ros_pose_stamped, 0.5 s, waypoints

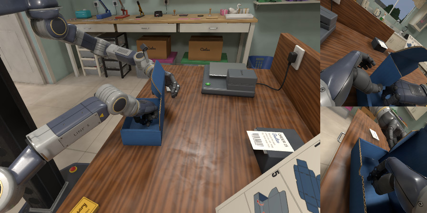R 467 9 16, 8 14 -99, 46 87 16, 0, tips 15 49 115, 25 46 124, 4 47 123, -10 42 60, -21 40 55. L 534 98 105, 1 -94 -34, -100 -1 0, 58, tips 15 -8 125, 21 -81 126, 4 -81 126, -12 -82 122, -27 -84 109. Base. Camera 589 -541 448, -10 84 -54, 100 9 -4
right_pose: {position: {x: 0.4668, y: 0.0093, z: 0.0157}, orientation: {x: 0.238, y: 0.968, z: 0.077, w: 0.020}}
right_gripper: {position: 0.0000}
right_thumb: {thumb_x: 0.0151, thumb_y: 0.0494, thumb_z: 0.1153}
right_index: {index_x: 0.0251, index_y: 0.0461, index_z: 0.1239}
right_middle: {middle_x: 0.0044, middle_y: 0.0466, middle_z: 0.1232}
right_ring: {ring_x: -0.0100, ring_y: 0.0416, ring_z: 0.0602}
right_little: {little_x: -0.0213, little_y: 0.0398, little_z: 0.0547}
left_pose: {position: {x: 0.5342, y: 0.0979, z: 0.1051}, orientation: {x: 0.582, y: -0.576, z: 0.409, w: 0.403}}
left_gripper: {position: 0.0579}
left_thumb: {thumb_x: 0.0146, thumb_y: -0.0082, thumb_z: 0.1247}
left_index: {index_x: 0.0207, index_y: -0.0806, index_z: 0.1255}
left_middle: {middle_x: 0.0035, middle_y: -0.0815, middle_z: 0.1255}
left_ring: {ring_x: -0.0121, ring_y: -0.0820, ring_z: 0.1218}
left_little: {little_x: -0.0274, little_y: -0.0840, little_z: 0.1093}
base: {forward: 0.0000, left: 0.0000, turn_left: 0.000}

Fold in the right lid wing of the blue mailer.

right_pose: {position: {x: 0.4650, y: 0.0082, z: 0.0039}, orientation: {x: 0.237, y: 0.969, z: 0.068, w: 0.017}}
right_thumb: {thumb_x: 0.0102, thumb_y: 0.0402, thumb_z: 0.1180}
right_index: {index_x: 0.0287, index_y: 0.0532, index_z: 0.1263}
right_middle: {middle_x: 0.0043, middle_y: 0.0522, middle_z: 0.1259}
right_little: {little_x: -0.0209, little_y: 0.0398, little_z: 0.0547}
left_pose: {position: {x: 0.5084, y: 0.1850, z: 0.1157}, orientation: {x: 0.582, y: -0.576, z: 0.407, w: 0.404}}
left_gripper: {position: 0.0540}
left_thumb: {thumb_x: 0.0150, thumb_y: -0.0128, thumb_z: 0.1247}
left_index: {index_x: 0.0206, index_y: -0.0801, index_z: 0.1255}
left_middle: {middle_x: 0.0036, middle_y: -0.0816, middle_z: 0.1256}
left_little: {little_x: -0.0272, little_y: -0.0837, little_z: 0.1093}
base: {forward: 0.0002, left: 0.0000, turn_left: 0.000}
